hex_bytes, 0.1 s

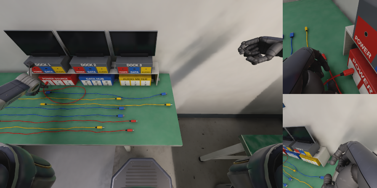R 383 273 368, -81 56 -16, -19 0 98, 11, tips 17 29 107, 18 66 108, 6 43 74, -10 40 66, -22 39 60. L -624 565 458, 2 86 51, 100 -4 4, 11, tips 18 -28 107, 18 -66 107, 6 -44 73, -10 -40 65, -21 -39 59. Base. Head 0 54. Camera 1413, 0 81 59, 100 0 0

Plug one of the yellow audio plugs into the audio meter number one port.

800800800800800800E128008008008008008008008008008008008008008008007C280A7457927F88C1E1B8007F07F88068158028008008008008008008008008007FE7FE803800800
